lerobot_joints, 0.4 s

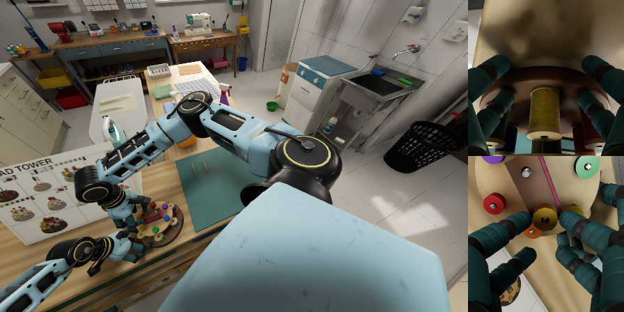R joints 84 22 -104 87 85 -73 -56, 475 -57 133, 0 0 -100, -54 84 0, 22, tips 19 -19 131, 19 19 131, -19 17 131, -19 -17 130. L joints 76 18 -116 77 -81 41 47, 458 6 26, -4 -35 -94, 99 -10 0, 60, tips 19 38 131, 19 -38 131, -19 -39 131, -19 38 131. Torso joints 890. Base. Head -60 50. Camera 91 -66 685, 32 -55 -77, -86 -51 0
{"right_j1.pos": 83.9, "right_j2.pos": 22.1, "right_j3.pos": -104.0, "right_j4.pos": 87.4, "right_j5.pos": 84.7, "right_j6.pos": -73.3, "right_j7.pos": -55.9, "right_grip.pos": 20, "right_thumb_x.pos": 18.6, "right_thumb_y.pos": -19.4, "right_thumb_z.pos": 131.1, "right_index_x.pos": 18.6, "right_index_y.pos": 18.9, "right_index_z.pos": 131.4, "right_middle_x.pos": -18.6, "right_middle_y.pos": 16.8, "right_middle_z.pos": 130.6, "right_ring_x.pos": -18.6, "right_ring_y.pos": -17.1, "right_ring_z.pos": 130.2, "left_j1.pos": 75.9, "left_j2.pos": 18.4, "left_j3.pos": -116.4, "left_j4.pos": 76.7, "left_j5.pos": -80.8, "left_j6.pos": 40.9, "left_j7.pos": 46.6, "left_grip.pos": 53, "left_thumb_x.pos": 18.6, "left_thumb_y.pos": 37.7, "left_thumb_z.pos": 131.2, "left_index_x.pos": 18.6, "left_index_y.pos": -38.0, "left_index_z.pos": 131.0, "left_middle_x.pos": -18.6, "left_middle_y.pos": -38.5, "left_middle_z.pos": 131.4, "left_ring_x.pos": -18.6, "left_ring_y.pos": 38.1, "left_ring_z.pos": 131.2, "t1.pos": 889.6, "forward.pos": 0.0, "left.pos": 0.0, "turn_left.pos": 0.0, "pan.pos": -59.7, "tilt.pos": 50.5}

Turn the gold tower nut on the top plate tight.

{"right_j1.pos": 84.9, "right_j2.pos": 21.8, "right_j3.pos": -105.3, "right_j4.pos": 90.4, "right_j5.pos": 84.9, "right_j6.pos": -72.7, "right_j7.pos": -110.2, "right_grip.pos": 20, "right_thumb_x.pos": 18.6, "right_thumb_y.pos": -19.5, "right_thumb_z.pos": 131.1, "right_index_x.pos": 18.6, "right_index_y.pos": 18.5, "right_index_z.pos": 131.3, "right_middle_x.pos": -18.6, "right_middle_y.pos": 19.5, "right_middle_z.pos": 131.0, "right_ring_x.pos": -18.6, "right_ring_y.pos": -18.6, "right_ring_z.pos": 130.4, "left_j1.pos": 75.5, "left_j2.pos": 17.7, "left_j3.pos": -117.0, "left_j4.pos": 76.1, "left_j5.pos": -81.5, "left_j6.pos": 40.6, "left_j7.pos": 47.2, "left_grip.pos": 54, "left_thumb_x.pos": 18.6, "left_thumb_y.pos": 38.0, "left_thumb_z.pos": 131.2, "left_index_x.pos": 18.6, "left_index_y.pos": -38.3, "left_index_z.pos": 131.1, "left_middle_x.pos": -18.6, "left_middle_y.pos": -31.3, "left_middle_z.pos": 132.0, "left_ring_x.pos": -18.6, "left_ring_y.pos": 29.5, "left_ring_z.pos": 131.1, "t1.pos": 888.7, "forward.pos": 0.0, "left.pos": 0.0, "turn_left.pos": 0.0, "pan.pos": -59.6, "tilt.pos": 50.5}
